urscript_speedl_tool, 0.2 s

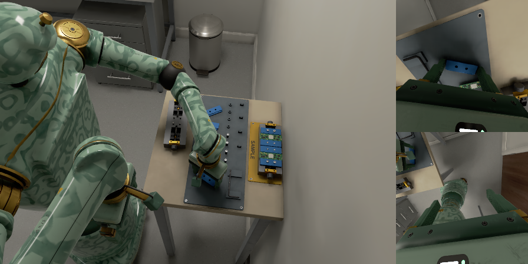R -148 649 228, 0 100 0, -13 0 -99, 110. L 38 935 442, 0 100 1, -79 -1 61, 75. Base. Camera 1804, 1 83 55, 100 -1 0

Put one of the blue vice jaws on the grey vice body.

speedl(in_tool([0.000, 0.000, 0.000, 0.00, 0.00, 0.00]), a=5) # right
rq_move(0) # right
speedl(in_tool([0.000, 0.000, 0.000, 0.02, 0.04, 0.00]), a=5) # left
rq_move(106) # left
set_base([0.000, 0.000, 0.00])
